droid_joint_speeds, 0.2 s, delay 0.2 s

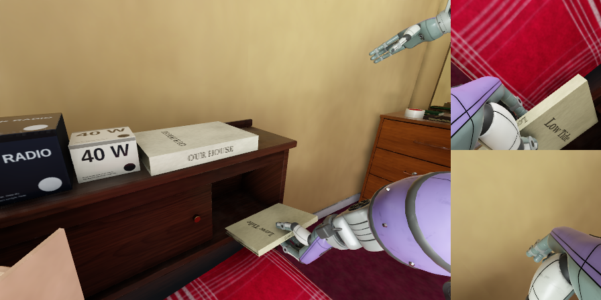R joints 148 37 -63 120 -113 98 -44, 520 -32 1157, 48 64 -60, 78 -62 -4, 96, tips 15 -12 123, 21 106 124, 4 106 125, -13 107 122. L joints 99 105 -109 125 1 -25 -95, 412 459 713, 98 7 -17, 17 -4 98, 9, tips 15 -34 124, 21 -58 125, 4 -58 125, -13 -57 121. Torso joints 261. Camera 106 794 1094, 82 -46 -35, -49 -87 1

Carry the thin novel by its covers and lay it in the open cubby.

[0.01, 0.01, 0.01, 0.02, 0.01, 0.01, 0.01, 0.00, 0.000, 0.000, 0.000, 0.000, 0.000, 0.000, 0.000, 0.000, 0.000, 0.000, 0.000, 0.000, -0.10, -0.44, 0.26, -0.38, 0.35, -0.08, -0.16, 1.00, 0.000, 0.000, 0.000, 0.000, 0.000, 0.000, 0.000, 0.000, 0.000, 0.000, 0.000, 0.000, 0.000]
